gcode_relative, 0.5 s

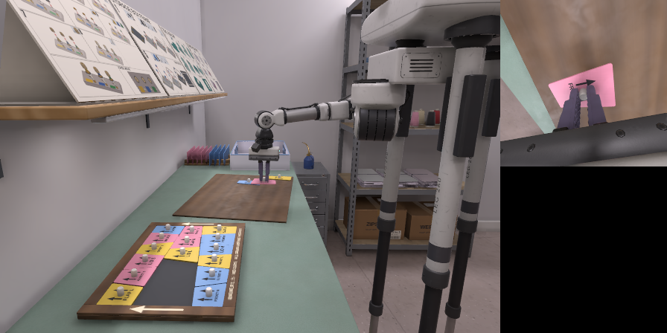R 534 -313 79, 0 0 -100, 99 -16 0, 12. Base. Camera 554 872 410, 3 -97 -23, -100 -3 -1

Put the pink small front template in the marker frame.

G91 G1 X52.3 Y137.0 Z-3.0 A-0.3 B-0.3 C2.1 S0.0
